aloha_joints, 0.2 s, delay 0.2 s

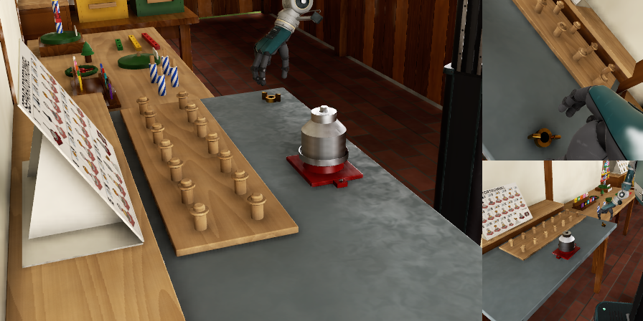R joints 42 108 -123 113 -70 -29 157, 157 -480 71, 0 -2 -100, 99 -17 0, 69, tips 14 4 124, 24 88 125, 7 89 125, -10 40 66, -21 40 60. Torso joints 825. Base. Camera 1467 656 615, -65 -63 -42, -68 73 -4
[0.735, 1.879, -2.155, 1.969, -1.229, -0.508, 2.747, 0.72, 0.014, 0.004, 0.124, 0.024, 0.088, 0.125, 0.007, 0.089, 0.125, -0.010, 0.040, 0.066, -0.021, 0.040, 0.060, 0.825, 0.000, 0.000, 0.000]

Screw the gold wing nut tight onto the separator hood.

[0.739, 1.817, -2.203, 1.910, -1.231, -0.561, 2.795, 0.72, 0.015, 0.004, 0.124, 0.024, 0.088, 0.125, 0.007, 0.089, 0.125, -0.010, 0.040, 0.066, -0.021, 0.040, 0.060, 0.825, 0.000, 0.000, 0.000]
